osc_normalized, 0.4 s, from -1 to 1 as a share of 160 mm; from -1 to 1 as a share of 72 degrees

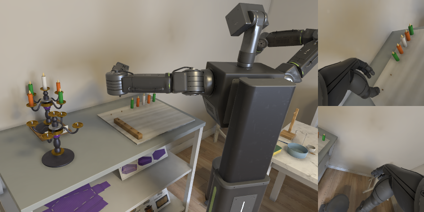R 483 -300 1184, 0 0 -100, 100 0 0, 81, tips 13 -10 103, 18 89 104, 3 90 105, -11 90 102, -24 88 86. L 557 451 984, 0 -2 -100, -99 -15 0, 31, tips 12 -18 105, 20 -61 105, 5 -61 105, -9 -34 56, -18 -33 50. Base. Camera -803 594 1543, 87 -25 -42, -24 -97 9

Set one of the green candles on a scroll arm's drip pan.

[0.000, 0.000, 0.000, 0.000, 0.000, 0.000, -1.00, 0.000, 0.000, 0.000, 0.000, 0.000, 0.000, 0.000, 0.000, 0.000, 0.000, 0.000, 0.000, 0.000, 0.000, 0.000, 0.422, -0.362, -0.175, 0.004, 0.002, 0.016, 0.24, 0.000, 0.000, 0.000, 0.000, 0.000, 0.000, 0.000, 0.000, 0.000, 0.000, 0.000, 0.000, 0.000, 0.000, 0.000, 0.000, 0.000, 0.000]
